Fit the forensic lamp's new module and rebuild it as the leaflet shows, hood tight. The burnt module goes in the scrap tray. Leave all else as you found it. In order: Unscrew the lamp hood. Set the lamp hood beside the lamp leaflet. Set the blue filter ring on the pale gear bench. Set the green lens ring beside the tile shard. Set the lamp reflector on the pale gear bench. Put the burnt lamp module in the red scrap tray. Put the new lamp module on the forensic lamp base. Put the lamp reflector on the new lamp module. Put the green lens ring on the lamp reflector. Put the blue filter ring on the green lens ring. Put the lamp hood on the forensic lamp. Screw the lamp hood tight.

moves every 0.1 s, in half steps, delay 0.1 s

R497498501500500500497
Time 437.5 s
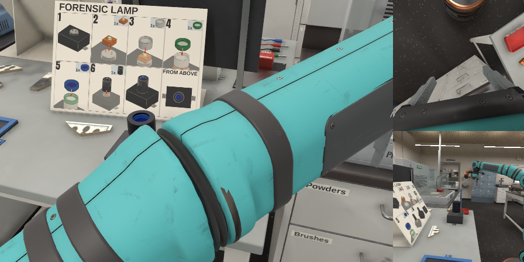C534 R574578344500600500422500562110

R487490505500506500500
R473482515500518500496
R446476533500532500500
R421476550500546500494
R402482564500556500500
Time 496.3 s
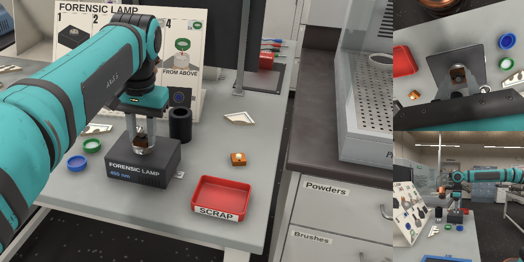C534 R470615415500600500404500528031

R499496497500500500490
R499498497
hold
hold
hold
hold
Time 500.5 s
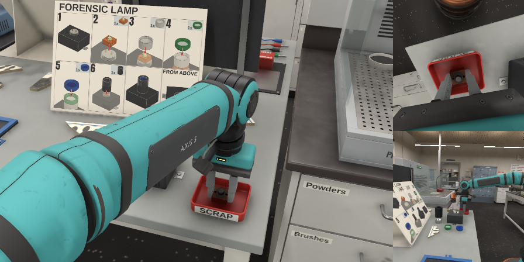C534 R512631389500600500405500530031

hold
hold
hold
R498498499500502500515
hold
hold
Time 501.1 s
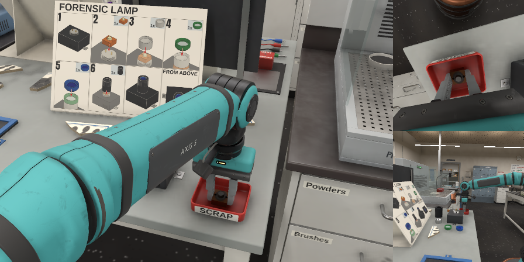C534 R512632389500600500405500531036

hold
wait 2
R501476498
R502456501500504500503
R506440516500524500500
R514442536500548500500
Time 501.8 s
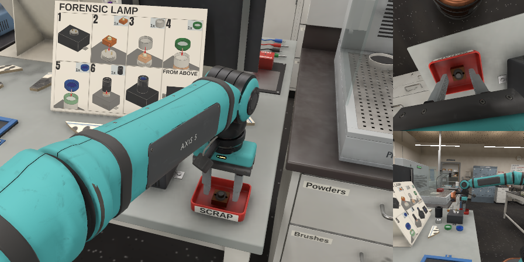C534 R512628390500600500405500533049

R527452570500578500503
R536464595500598500500
R542478612498610499500
R542488612498610499500
R537500598501596498500
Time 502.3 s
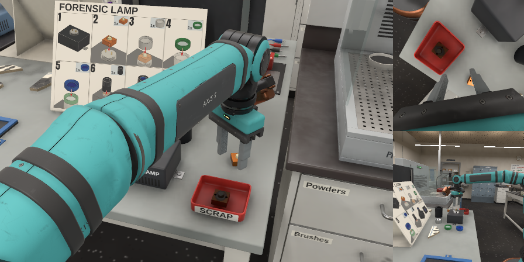C534 R519619408500600500447500585052

R529510578501578498500
R519520547501552498500
R508526520500528500500
R502520504
hold
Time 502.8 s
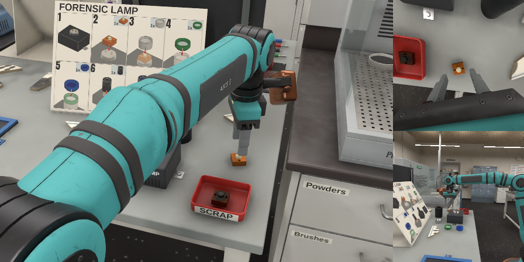C534 R524623422500600500492500600052

hold
hold
R499512497
R499526497
R499536497
R499536497
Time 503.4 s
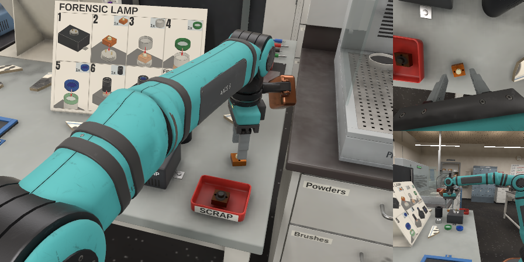C534 R524626422500600500492500600052

R499528497
R500522500
hold
hold
R499498497
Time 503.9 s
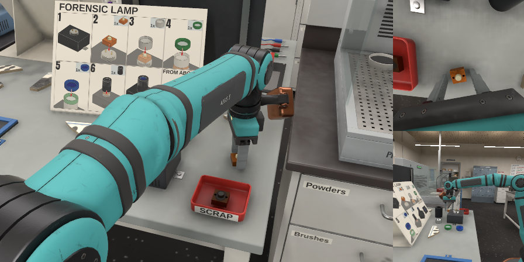C534 R524633422500600500492500600052

R499496497500500500460
R499498497500500500460
R499498497500500500460
R499498497
hold
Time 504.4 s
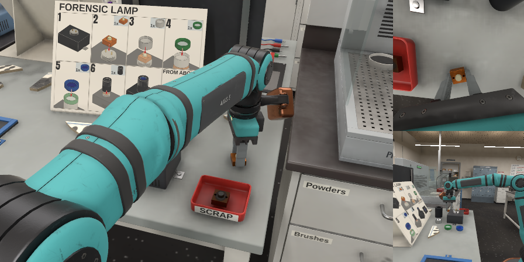C534 R524633422500600500492500600031

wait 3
R497476498501494498500
R492452497501486498500
R470424494500468500500
R448414491500452500500
R420416489500440500500
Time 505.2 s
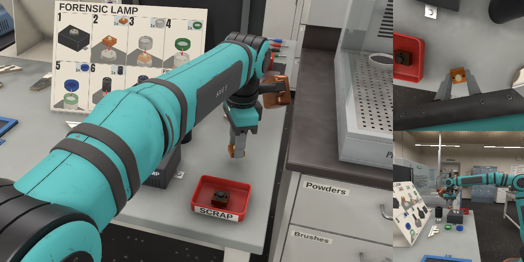C534 R521624422500600500479500598031

R404424487500436500500
R391434485501436503500
R388444486501436503500
R385452484501436503500
R380460483499434502500
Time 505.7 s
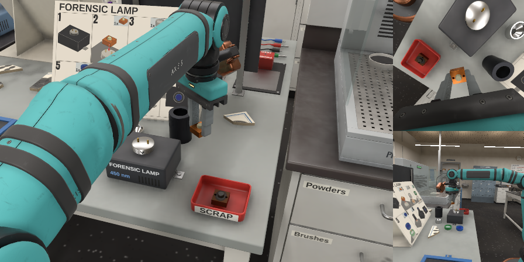C534 R499609419500600500434500576031

R380470483499436502500
R385480484499438502500
R404496484501448503500
R428510489502460501500
R460524494502476501500
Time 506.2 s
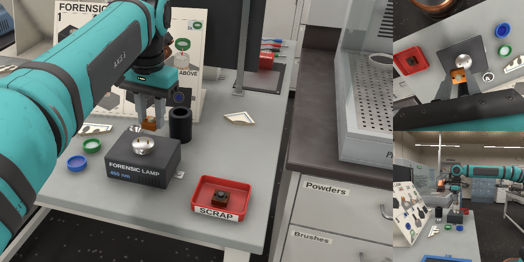C534 R474604416501600500407501537031

R483528496
hold
R501508496
hold
R499498497
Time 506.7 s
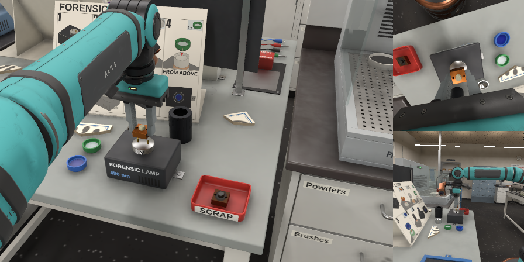C534 R470609416500600500405500530031

hold
R501498498
R501504498
R501510498
R501514498
R502514497
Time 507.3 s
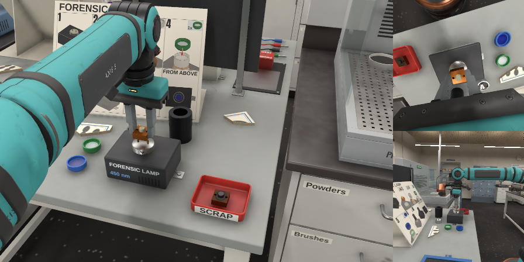C534 R470610416500600500405500530031

R502512497
R501510496
R499508497
hold
hold
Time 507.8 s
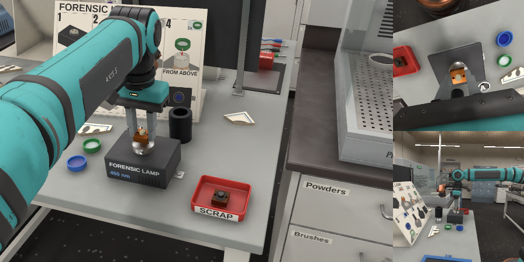C534 R471612416500600501405500530031

R499504497
R501500498
R501496498
R501492498
R499492497500500500500
R499492497
hold
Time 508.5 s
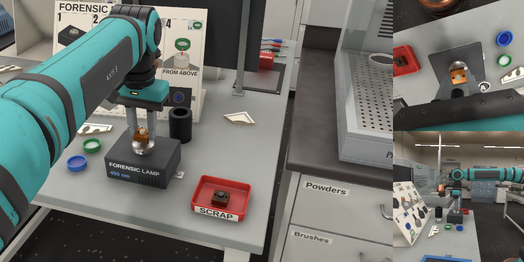C534 R471611416500600500405500530031

hold
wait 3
R501496496
hold
hold
R501502496
